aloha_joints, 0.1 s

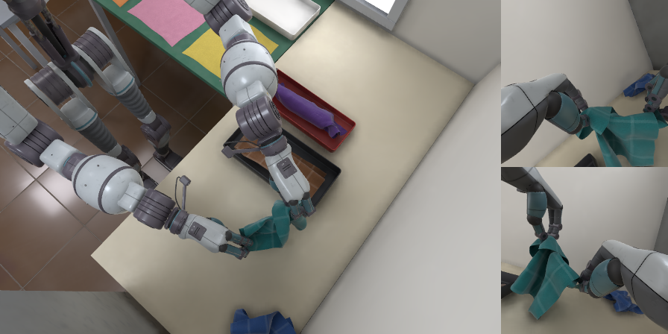R joints 7 4 -10 103 9 -22 13, 695 -78 111, 64 33 -69, 75 -9 65, 0, tips 19 48 154, 29 62 155, 6 61 155. L joints 34 26 -37 104 12 -55 30, 744 61 187, 38 -12 -92, -88 25 -40, 0, tips 22 -49 152, 29 -69 154, 6 -69 153. Torso joints 569. Base. Camera 784 -165 1047, -22 27 -94, 78 63 0
[0.601, 0.462, -0.645, 1.822, 0.206, -0.952, 0.530, 0.00, 0.022, -0.049, 0.152, 0.029, -0.069, 0.154, 0.006, -0.069, 0.153, 0.115, 0.072, -0.169, 1.802, 0.164, -0.382, 0.227, 0.00, 0.019, 0.048, 0.154, 0.029, 0.062, 0.155, 0.006, 0.061, 0.155, 0.569, 0.000, 0.000, 0.000]

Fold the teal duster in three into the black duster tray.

[0.617, 0.456, -0.660, 1.782, 0.211, -0.927, 0.529, 0.00, 0.023, -0.063, 0.147, 0.029, -0.059, 0.150, 0.006, -0.066, 0.152, 0.128, 0.081, -0.173, 1.791, 0.166, -0.391, 0.223, 0.00, 0.023, 0.069, 0.146, 0.029, 0.048, 0.149, 0.007, 0.055, 0.151, 0.569, 0.000, 0.000, 0.000]
